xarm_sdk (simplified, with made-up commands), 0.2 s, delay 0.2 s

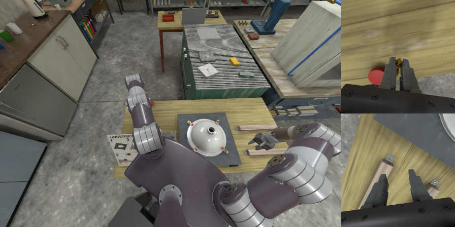R 488 -326 146, 0 -1 -100, 23 97 -1, 43. L 353 579 53, 1 1 -100, -27 96 0, 13. Base. Head 34 60. Camera -2 39 943, 41 28 -87, 56 -83 0
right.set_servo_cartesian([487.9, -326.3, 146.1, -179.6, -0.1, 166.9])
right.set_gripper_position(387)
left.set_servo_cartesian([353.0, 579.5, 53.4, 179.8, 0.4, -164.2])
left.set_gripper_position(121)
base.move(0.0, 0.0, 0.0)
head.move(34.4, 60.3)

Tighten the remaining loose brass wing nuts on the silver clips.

right.set_servo_cartesian([420.3, -247.3, 130.3, -180.0, -0.3, 169.6])
left.set_servo_cartesian([380.1, 502.7, 116.5, 180.3, -0.2, -167.7])
left.set_gripper_position(3)
base.move(-0.1, 0.1, 0.0)
head.move(34.3, 60.2)
